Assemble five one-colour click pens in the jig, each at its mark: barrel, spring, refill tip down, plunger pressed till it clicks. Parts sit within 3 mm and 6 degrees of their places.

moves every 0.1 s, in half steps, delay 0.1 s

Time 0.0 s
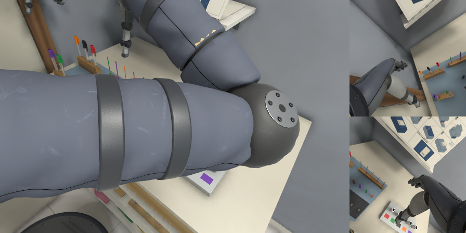C547 R486559363500600500550500587096t515488623i521606624m504606625r487607622l472604602e526543288 L399571432500600500450500413096t515512623i521394624m504394625r487393622l472396602e351585378

hold
B500500498
B499500493
B498500486
B497500479
L502498498 B497500472
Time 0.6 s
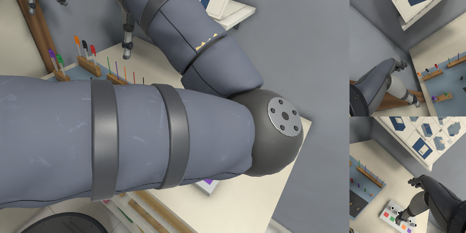C547 R488559360500600500552500585096t515488623i521606624m504606625r487607622l472604602e526543285 L403571432500600500448500415096t515512623i521394624m504394625r487393622l472396602e353585378

R502500498 B496500465
R502500498 B495500459
L502500500 B494500453
B494500447
L502498498 B493500442
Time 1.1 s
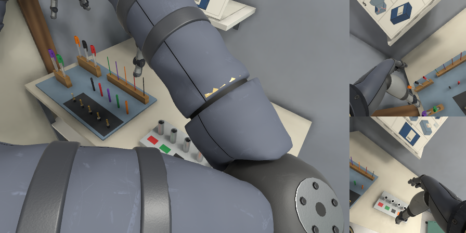C547 R499559340500600500566500575096t515488623i521606624m504606625r487607622l472604602e523543259 L427571425500600500434500425096t515512623i521394624m504394625r487393622l472396602e370585381

B492500437
B491501433
L500500498 B491501428
R499498496 B491501425
B491501422
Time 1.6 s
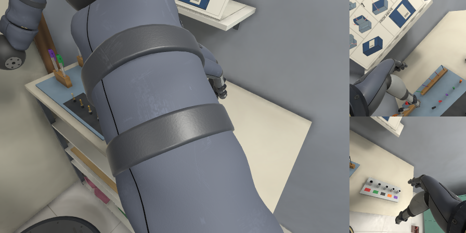C547 R508559311500600500581500559096t515488623i521606624m504606625r487607622l472604602e515543230 L457571410500600500419500441096t515512623i521394624m504394625r487393622l472396602e389585380

B490501419
B489501417
B489501415
L498498498 B490501415
B490501414
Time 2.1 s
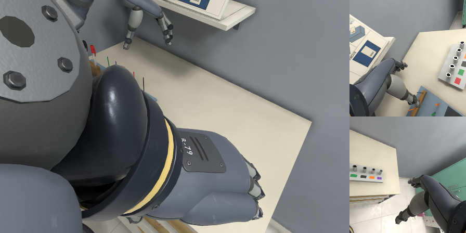C547 R508559265500600500596500528096t515488623i521606624m504606625r487607622l472604602e485543183 L494571375500600500404500472096t515512623i521394624m504394625r487393622l472396602e422585369

B490501415
B489501415
R498500500 B490501417
B490501419
B490501421
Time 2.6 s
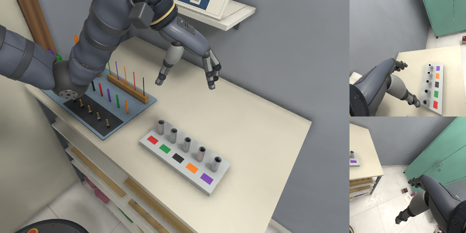C547 R494559225500600500600500497096t515488623i521606624m504606625r487607622l472604602e447543155 L515571334500600500400500503096t515512623i521394624m504394625r487393622l472396602e445585351

B490501424
B491501428
B492501432
B493501436
L500500502 B493501441
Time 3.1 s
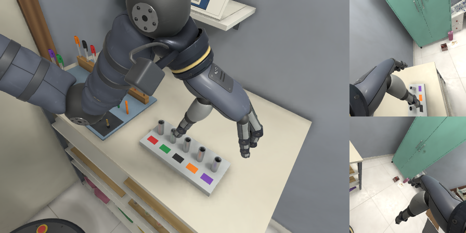C547 R474559196500600500596500471096t515488623i521606624m504606625r487607622l472604602e410543140 L523571296500600500404500529096t515512623i521394624m504394625r487393622l472396602e459585330

R502500502 B493501447
B494501453
L499500504 B495501459
B496501464
B497501471
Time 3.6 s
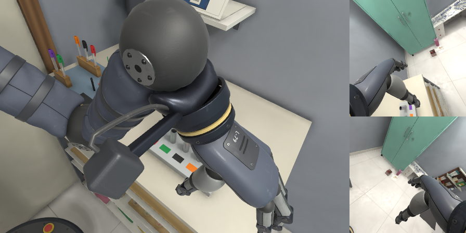C547 R457559180500600500589500455096t515488623i521606624m504606625r487607622l472604602e384543137 L522571271500600500411500545096t515512623i521394624m504394625r487393622l472396602e465585316

R502500502 B498501477
B498501484
L501500504 B499501491
B502501498
B510501500
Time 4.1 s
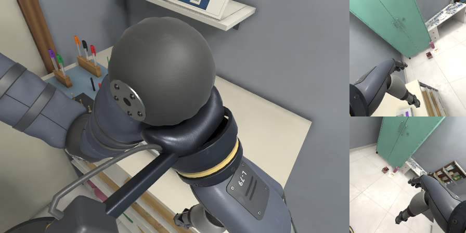C547 R452559176500600500587500450096t515488623i521606624m504606625r487607622l472604602e377543137 L521571264500600500413500550096t515512623i521394624m504394625r487393622l472396602e467585311

R504500501 B521501499
B533500496
B543500493
B551500494
B558500496
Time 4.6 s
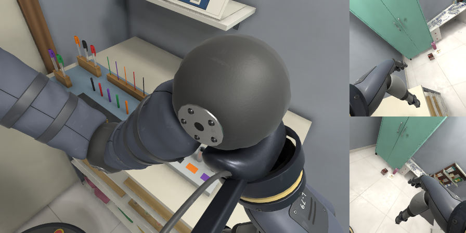C547 R466559170500600500587500451096t515488623i521606624m504606625r487607622l472604602e389543130 L535571258500600500413500549096t515512623i521394624m504394625r487393622l472396602e478585306

B563499495
B565499495
B565499497
B563499498
B559499498
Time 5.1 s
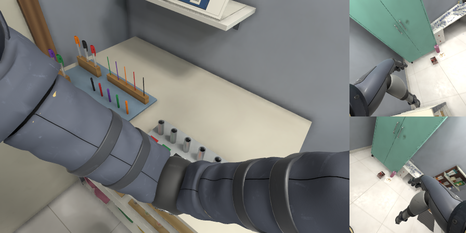C547 R499560150500600500587500451096t515488623i521606624m504606625r487607622l472604602e423543111 L568571238500600500413500550096t515512623i521394624m504394625r487393622l472396602e513585285

B553499499
B544499500
B534499501
B523499501
B511499502
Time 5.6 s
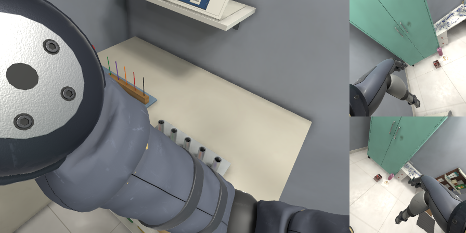C547 R517560140500600500587500450096t515488623i521606624m504606625r487607622l472604602e440543101 L586571227500600500413500550096t515512623i521394624m504394625r487393622l472396602e530585275

B503499504
B499499510
B499499517
B500499525
L504502501 B501499532
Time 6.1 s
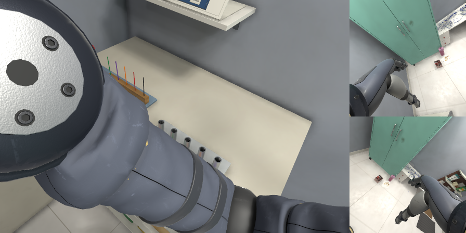C547 R520559142500600500588500453096t515488623i521606624m504606625r487607622l472604602e445543100 L586570231500600500412500547096t515512623i521394624m504394625r487393622l472396602e531585276

B500499538
R500500502 B500499544
R497498505 B500499551
B500499557
L500500502 B500499562
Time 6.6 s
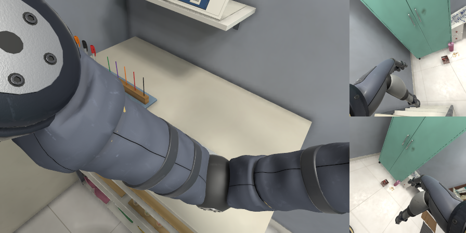C547 R534559158500600500595500468096t515488623i521606624m504606625r487607622l472604602e465543103 L585571256500600500405500532096t515512623i521394624m504394625r487393622l472396602e524585291

R502500502 B500499567
L500500502 B500499572
L498500502 B500499575
B500499578
B500499581
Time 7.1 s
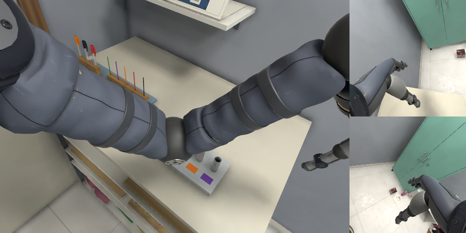C547 R550559187500600500600500494096t515488623i521606624m504606625r487607622l472604602e497543116 L574571296500600500400500507096t515512623i521394624m504394625r487393622l472396602e507585312

B501499583
B501499584
R500500502 B501499586
B500499586
B500499585
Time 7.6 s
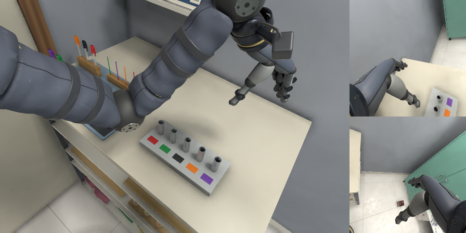C547 R559560226500600500597500525096t515488623i521606624m504606625r487607622l472604602e530543142 L548571337500600500403500475096t515512623i521394624m504394625r487393622l472396602e479585331

B501499583
B501499581
B501499578
B501499575
B501499571
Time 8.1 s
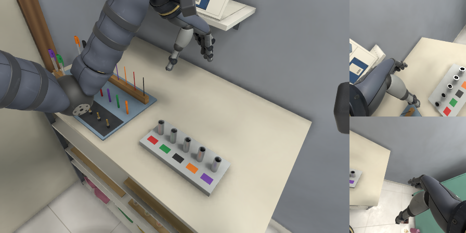C547 R556560264500600500585500553096t515488623i521606624m504606625r487607622l472604602e554543176 L512571367500600500415500448096t515512623i521394624m504394625r487393622l472396602e447585341

R500498498 B501499567
B501499561
B501499556
B500499550
B501499544
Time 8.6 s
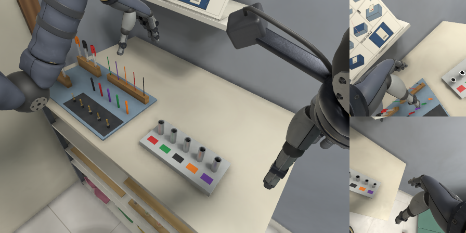C547 R545559292500600500571500571096t515488623i521606624m504606625r487607622l472604602e564543207 L479571382500600500429500429096t515512623i521394624m504394625r487393622l472396602e421585341

R500500498 B501499536
L502500498 B501499530
R502502498 L504500499 B500499523
B501499515
R501500496 L502498498 B501499508
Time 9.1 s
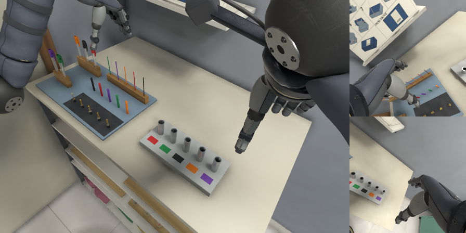C547 R538559305500600500562500579096t515488623i521606624m504606625r487607622l472604602e567543225 L461571386500600500438500421096t515512623i521394624m504394625r487393622l472396602e407585339

hold
L502500500
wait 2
B500500500
hold
R496506499499502504500
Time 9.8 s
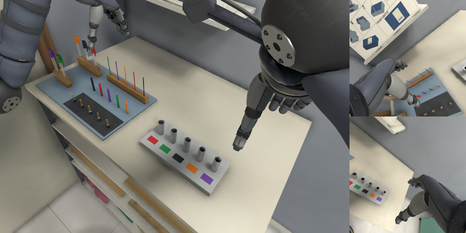C547 R538559305500600500561500579096t515488623i521606624m504606625r487607622l472604602e567543226 L461571386500600500439500421096t515512623i521394624m504394625r487393622l472396602e406585339

R490514497498504512500
R483520496497506521500
R477528495496508529500e500510486
R471534492493512537500e500510484
R462538489491518546500e498516484
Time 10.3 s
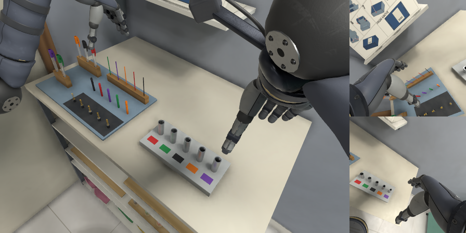C547 R534564305486599498564510576096t515488623i521606624m504606625r487607622l472604602e566546225 L461571386500600500439500421096t515512623i521394624m504394625r487393622l472396602e406585339

R456538488488522554500e496520484
R450536487485528561500e495524481
R445530486482532567500e495526477
R443524484476538572500e494526473
R443516484471544577500e492526471
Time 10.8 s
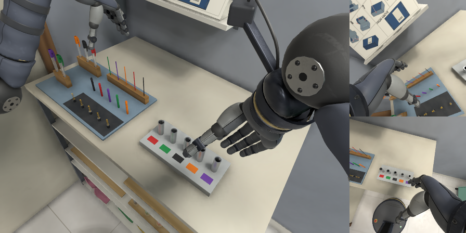C547 R519573302438578496562552558096t515488623i521606624m504606625r487607622l472604602e565551220 L461571386500600500439500421096t515512623i521394624m504394625r487393622l472396602e406585339

R448506487463550580500e491528467
R454496491458552585500e487530468
R465486497450556588500e489526463
R478480503442558589500e489522463
R495476509436558590500
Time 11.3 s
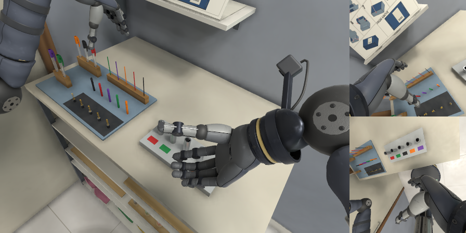C547 R505571300403515520517598509096t515488623i521606624m504606625r487607622l472604602e563558211 L461571386500600500439500421096t515512623i521394624m504394625r487393622l472396602e406585339

R512476514431556593500
R529480518427554596500
R546486522425550596500
R560496522423546596500
R572506522425542596500
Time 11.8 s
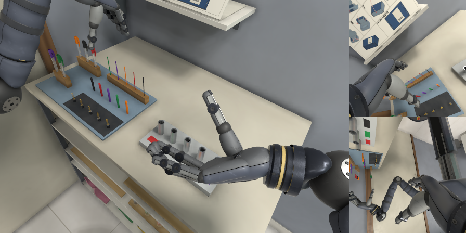C547 R513564307443471577424554463096t515488623i521606624m504606625r487607622l472604602e558565199 L461571386500600500439500421096t515512623i521394624m504394625r487393622l472396602e406585339

R581516516427540596500
R587526512431536595500
R588536505437532594500
R587544499443530591500
R584548494450528588500
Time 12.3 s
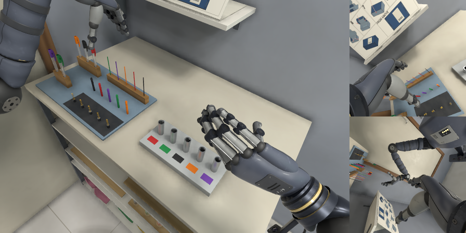C547 R535570311486498599408463486096t515488623i521606624m504606625r487607622l472604602e555566191 L461571386500600500439500421096t515512623i521394624m504394625r487393622l472396602e406585339

R579548488458524583500
R570548484463522576500
R564548482467520567500
R556544482474518558500
R546538481481518549500
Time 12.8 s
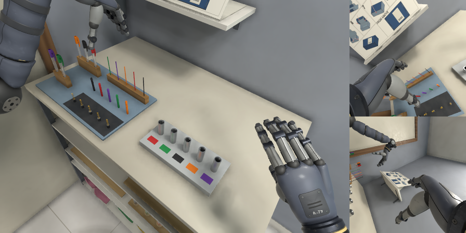C547 R555585308496531595459413527096t515488623i521606624m504606625r487607622l472604602e552566184 L461571386500600500439500421096t515512623i521394624m504394625r487393622l472396602e406585339

R536532483484514541500
R528526486489510532500
R519516491493508521500
R507508495496504511500
R502502498
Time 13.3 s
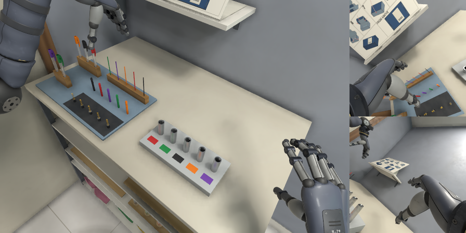C547 R565593303493542591497409542096t515488623i521606624m504606625r487607622l472604602e551566180 L461571386500600500439500421096t515512623i521394624m504394625r487393622l472396602e406585339

hold
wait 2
Lr500504501
Li501500500m501500500r500524499l501512505
Li502500500m502500500r501557481l505543504
Li502500500r502558455l507562480
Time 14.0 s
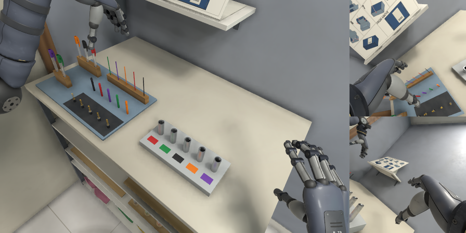C547 R565593303493543590497409542096t515488623i521606624m504606625r487607622l472604602e551566180 L461571386500600500439500421096t515512623i522395624m505394625r487412622l473404606e406585339

Lr503535451l505548456
Lr501510470l502519460
Ll501501477
Lr500500498l501500495
L500498500t500495501i500509501m500506500r500499495l500500496
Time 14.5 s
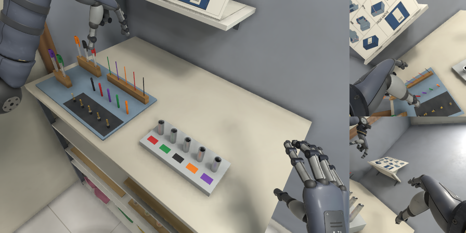C547 R565593303493542590497409542096t515488623i521606624m504606625r487607622l472604602e551566180 L461571386500600500439500421096t515512623i523394624m506394625r490461571l479462562e406585339

L500492500t500488501i500515501m500512500
L500488500t500488501i501513500m500512500l500499498
L500486500t500487500i501511500m500512500
L500488500t500488500i500512500m500512500
Lt500487500i500512500m500512500
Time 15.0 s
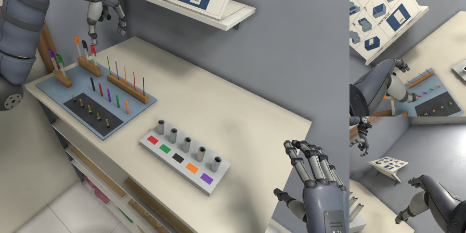C547 R565593303493542590497409542096t515488623i521606624m504606625r487607622l472604602e551566180 L461568386500600500439500421069t515496624i524413625m506410625r490460566l479461560e407584340

Lt500488500i500512500m500512500
Lt500489500i500512500m500512500
Lt500490500i500505500m500512500
Lt500491500i500505500m501505500
L500498500t500497500i500503500m501505500
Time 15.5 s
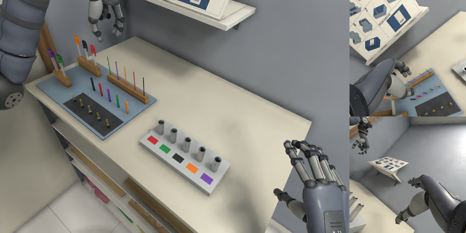C547 R565593303493542590497409542096t515488623i521606624m504606625r487607622l472604602e551566180 L461568386500600500439500421032t515477624i524430625m506430625r490460566l479461560e407583340

L501498504502502502500t500497500m500503500
L503496508506506501500t500496499i500502499m500504499l500500499e483490511
L508496513508512503500t500499500i500501500m500501500l501500500e468484519
L509496519511516504500t500499500e459476526
L507498521513518506500e452470529
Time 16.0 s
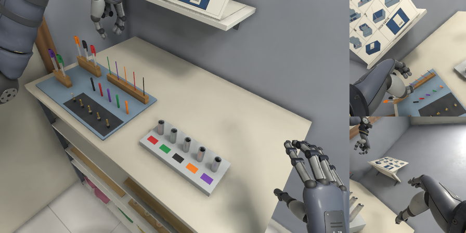C547 R565593303493542590497409542096t515488623i521606624m504606625r487607622l472604602e551566180 L462567389498600505434502425026t515474624i524433625m507433625r490460566l479461559e404581343

L505500523513518506500e444464531
L502506526511520506500e436456530
L494514527507520509500e425448529
L482522529505518509500e419442526
L468530533501516506500e414438519
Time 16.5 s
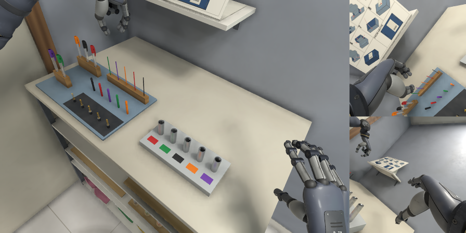C547 R565593303493542590497409542096t515488623i521606624m504606625r487607622l472604602e551566180 L462569396492598515422503438025t515474624i524433625m507433625r490460566l479461560e389571351

L455534535497510505500e409432511
L439536537493504505500e408426504
L423536538490500501500e410424495
R500500500 L409536540490494499500e411426485
L399532539490486497500e416428476
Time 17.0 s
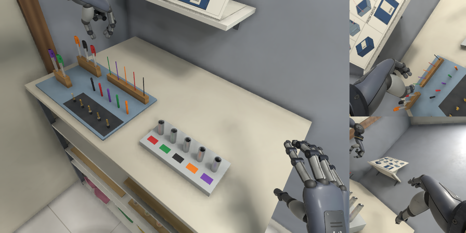C547 R565593303493542590497409542096t515488623i521606624m504606625r487607622l472604602e551566180 L446578405488599511418497442025t515474624i524433625m507433625r490460566l479461560e365552353

L390524538491482493500e421430469
L386518535491478491500e428436464
L385512531493476491500e436440461
L389506528495474491500e446446461
L398502523499474492500e454456462
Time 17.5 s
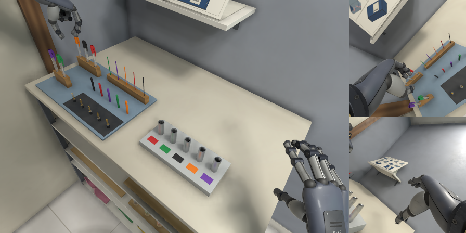C547 R565593303493542590497409542096t515488623i521606624m504606625r487607622l472604602e551566180 L417584415494600501430496428025t515474624i524433625m507433625r490460566l479461560e345534345

L412500517499478492500
L427498513499482494500
L445498510501486496500
L468498505502492498500
L488498502
